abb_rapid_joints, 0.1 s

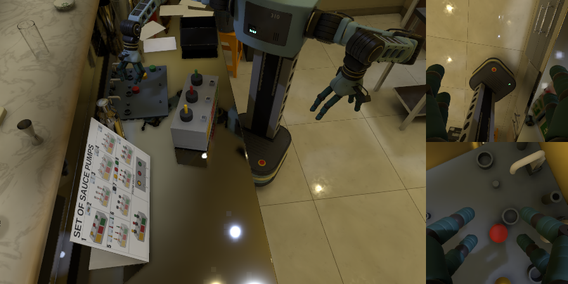R joints 103 97 -116 102 -89 52 -100, 460 -485 101, 43 11 -90, 24 -97 0, 49, tips 18 -32 131, 19 33 131, -19 32 131, -19 -32 131. L joints 126 72 -100 99 -75 112 -15, 422 379 338, 0 0 -100, 73 -69 0, 112, tips 19 66 131, 19 -66 131, -19 -66 131, -19 66 131. Torso joints 689. Base. Camera 1162 379 1000, -52 -31 -80, -51 86 0
T_ROB_R: MoveAbsJ [103.4,96.8,-115.7,101.9,-89.4,52.3,-100.3], vmax, fine, tool0;
T_ROB_R: g_MoveTo 48.7;
T_ROB_R: Set_thumb [18.2,-32.2,131.4];
T_ROB_R: Set_index [18.6,32.7,130.7];
T_ROB_R: Set_middle [-18.6,32.0,131.2];
T_ROB_R: Set_ring [-18.6,-32.1,130.9];
T_ROB_L: MoveAbsJ [125.7,72.1,-100.0,98.6,-74.9,112.2,-15.0], vmax, fine, tool0;
T_ROB_L: g_MoveTo 111.7;
T_ROB_L: Set_thumb [18.6,66.1,131.0];
T_ROB_L: Set_index [18.6,-66.1,131.1];
T_ROB_L: Set_middle [-18.6,-66.1,131.0];
T_ROB_L: Set_ring [-18.6,66.1,131.0];
Set_torso [688.9];
Set_base [0.0,0.0,0.0];

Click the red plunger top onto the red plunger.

T_ROB_R: MoveAbsJ [102.9,96.6,-116.3,101.6,-89.4,51.2,-100.4], vmax, fine, tool0;
T_ROB_R: g_MoveTo 48.5;
T_ROB_R: Set_thumb [18.3,-32.1,131.5];
T_ROB_R: Set_index [18.6,32.5,130.6];
T_ROB_R: Set_middle [-18.6,33.0,131.2];
T_ROB_R: Set_ring [-18.6,-31.9,131.0];
Set_base [0.0,-0.2,0.0];
